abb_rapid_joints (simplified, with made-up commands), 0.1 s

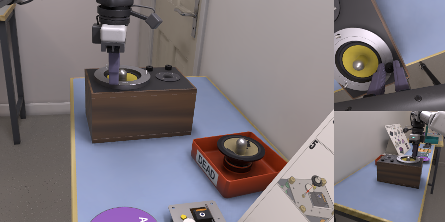R joints -50 101 72 126 70 97 127, 590 -94 154, 1 -1 -100, -45 -89 0, 16. Torso joints 596. Base. Camera 303 -763 433, 49 75 -44, 86 -51 8
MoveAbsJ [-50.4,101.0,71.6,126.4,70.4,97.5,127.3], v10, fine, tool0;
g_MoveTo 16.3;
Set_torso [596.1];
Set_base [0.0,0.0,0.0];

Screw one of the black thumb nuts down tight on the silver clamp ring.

MoveAbsJ [-49.5,99.1,70.5,126.7,71.4,99.7,143.6], v80, fine, tool0;
g_MoveTo 31.3;
